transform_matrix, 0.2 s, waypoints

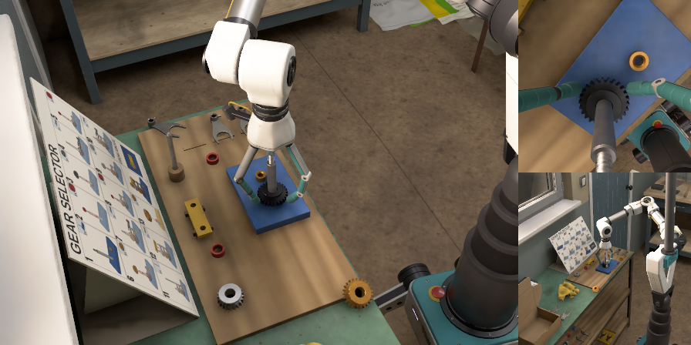R 510 -75 56, 0 0 -100, -95 -32 0, 57, tips 0 -36 199, 30 17 199, -30 18 199. Base. Camera 675 654 911, -13 -67 -73, -97 23 -4
matrix: 0.320 -0.948 0.000 0.510 -0.948 -0.320 -0.003 -0.075 0.003 0.001 -1.000 0.056; gripper: 0.057; thumb: 0.000 -0.036 0.199; index: 0.030 0.017 0.199; middle: -0.030 0.018 0.199
base: 0.000 0.000 0.000

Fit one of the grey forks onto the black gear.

matrix: 0.320 -0.948 0.000 0.510 -0.948 -0.320 -0.003 -0.076 0.003 0.001 -1.000 0.062; gripper: 0.064; thumb: 0.000 -0.040 0.200; index: 0.035 0.020 0.200; middle: -0.035 0.021 0.200
